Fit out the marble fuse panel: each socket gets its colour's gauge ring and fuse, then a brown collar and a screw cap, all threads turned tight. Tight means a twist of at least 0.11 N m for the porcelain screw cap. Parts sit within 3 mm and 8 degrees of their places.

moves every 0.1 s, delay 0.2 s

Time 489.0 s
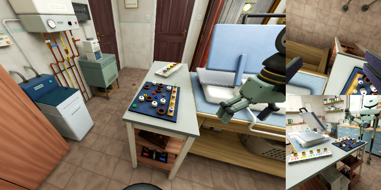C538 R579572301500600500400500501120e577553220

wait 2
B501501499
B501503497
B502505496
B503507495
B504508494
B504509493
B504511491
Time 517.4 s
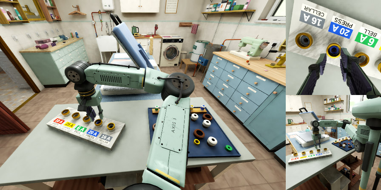C538 R441603336500600500400500501035e529554319

R553495489e548504474
R556500489e549509471
R555500490e546511469
R556500490e544513466
R555501489e542511461
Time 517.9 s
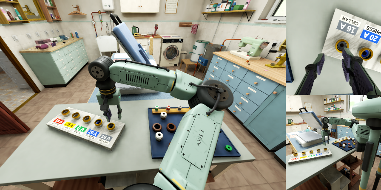C538 R471600329500600501400500501039e553556304

R554501489e539499452
R556500489e536499449
R555499490e531498447
R555500490e527499445
R554500489e522501446
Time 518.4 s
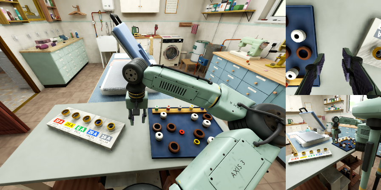C538 R497600324500600501400500501039e573559278

R556500489e518499443
R556501489e514499443
R555500490e507494446
R555500490e505499451
R555500490e501497454
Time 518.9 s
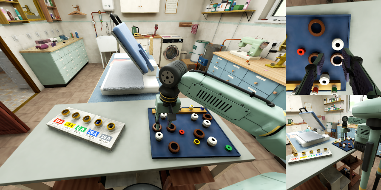C538 R526600318499600500400499501039e581559249

R554500490e499497457
R555500489e498502464
R556500489e496499467
R554500490e494494471
R554500490e495498476
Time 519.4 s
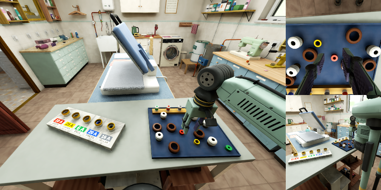C538 R555600311499600500400499501039e581559227

R555500489e498506482
R556503489e499507486
R554506490e496497487
R547513491e496496490
R539518493e499503494
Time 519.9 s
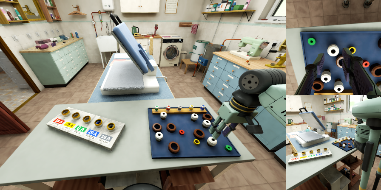C538 R583601305499600500400499501039e579560217

R525520496
R512518499
R503510500
R501504500
hold
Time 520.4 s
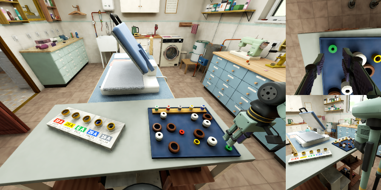C538 R595609303500600500400500501039e579563215

hold
R499506501
R500513501
R500518501
R500518501
R499515500
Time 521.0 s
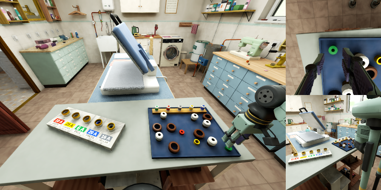C538 R595614303500600500400500501039e580565214

R500511500500500500479e500502499
R500507500
R500504500
R500502500
hold
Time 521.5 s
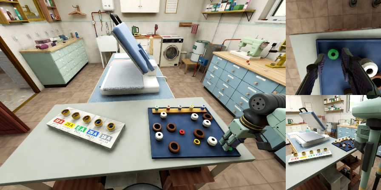C538 R595619303500600500400500501025e580567214

hold
R499488500500500500493
R496476501
R482468504
R466468507e497480508
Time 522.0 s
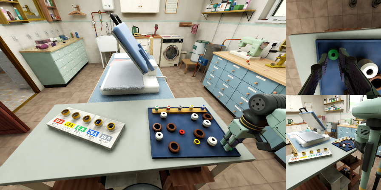C538 R595616303500600500400500501023e579565214

R454476510e497480509
R448486511e498483511
R445495512e499487514
R444498512e500489517
R442500512e501491521
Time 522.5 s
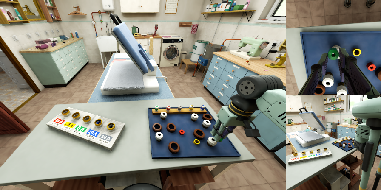C538 R574604308501600500400501501023e578556219

R444500512e500488524
R443500512e500489529
R444500512e504501536
R443500512e503503542
R444501512e498497543
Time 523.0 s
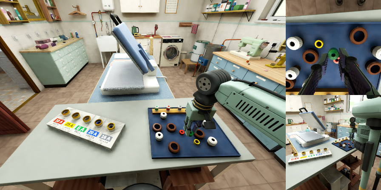C538 R545604315501600500400501501023e579552234

R444500512e497501549
R444500512e494500551
R443500512e490502556
R444500512e485502557
R445500512e479499555
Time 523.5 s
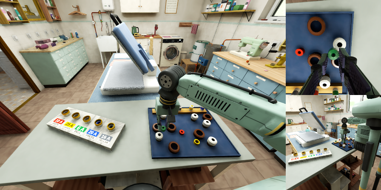C538 R515604321501600500400501501023e577551260

R444500512e476504557
R443500512e471502555
R443500512e466505555
R444500512e463507552
R444500512e459501545
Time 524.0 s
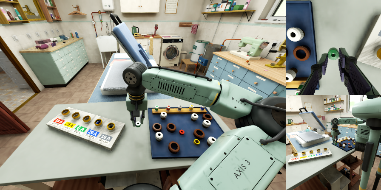C538 R485604328501600500400501501023e563552290

R443500512e455494539
R444500512
R444500512e452508536
R444500512e450512534
R443501512e448505527
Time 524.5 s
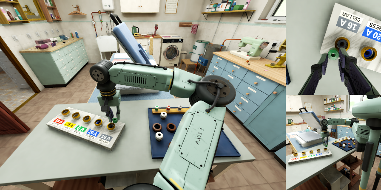C538 R453604336501600500400501501023e540552313

R445500512e449498519
R449500511e451497514
R454502511
R466505508
R479507506
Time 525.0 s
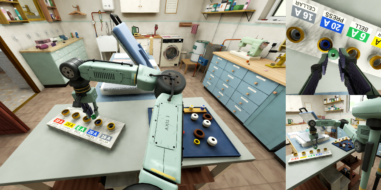C538 R425604342501600500400501501023e513553324

R491505504
hold
hold
R501500500
hold
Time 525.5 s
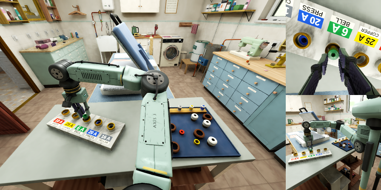C538 R419606343500600500400500501023e507555325

hold
R500501500
R500503500
R501505500
R501505500
R500504500
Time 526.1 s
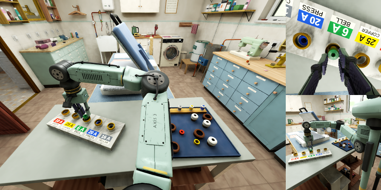C538 R420608343500600500400500501023e508555325

R500504500
R500504500
R500504500
R500503500
hold
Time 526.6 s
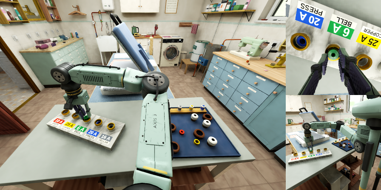C538 R420610343500600500400500501023e508556326

hold
hold
R500500500500500500510
R500500500500500500506
hold
hold
